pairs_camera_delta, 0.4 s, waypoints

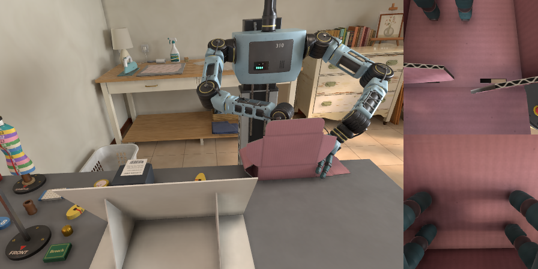R 289 125 907, 6 88 47, 100 -6 -2, 71, tips 18 -44 131, 19 43 131, -19 43 131, -19 -44 131. L 415 106 927, -63 69 36, -1 -47 88, 112, tips 19 87 118, 19 -95 112, -19 -88 117, -19 88 118. Base. Camera 1332, -6 -88 -47

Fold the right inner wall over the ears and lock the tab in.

R: position x=+1 y=+8 z=+4 rotation rx=-0.2 ry=+0.4 rz=-0.6 grip=-3 thumb thumb_x=+0 thumb_y=+5 thumb_z=+1 index index_x=+0 index_y=+2 index_z=+1 middle middle_x=+0 middle_y=-1 middle_z=+0 ring ring_x=+0 ring_y=+3 ring_z=+0 | L: position x=+3 y=+2 z=-9 rotation rx=+0.1 ry=+0.7 rz=-0.2 grip=-1 thumb thumb_x=+0 thumb_y=-7 thumb_z=+4 index index_x=+0 index_y=+5 index_z=+4 middle middle_x=+0 middle_y=+10 middle_z=+7 ring ring_x=+0 ring_y=-11 ring_z=+6 | base forward=+0 left=+0 turn_left=+0.0
